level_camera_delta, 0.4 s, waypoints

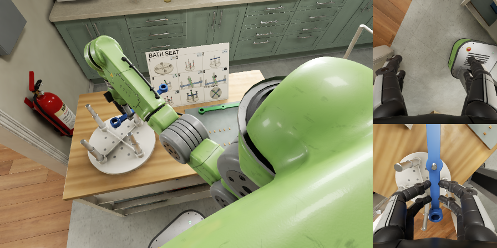R -214 555 411, 1 100 -1, 73 -1 -68, 13, tips 19 -14 145, 18 15 145, -18 15 145, -18 -14 145. L -443 904 -258, 0 100 0, 67 0 74, 126, tips 18 74 147, 18 -74 147, -18 -74 147, -18 74 147. Base. Head -40 57. Camera 1639, 0 84 54, 100 0 0

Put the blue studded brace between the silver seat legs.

R371509443501483502487t500526486i500463476m500462477r500538476 L500500500 B500500500
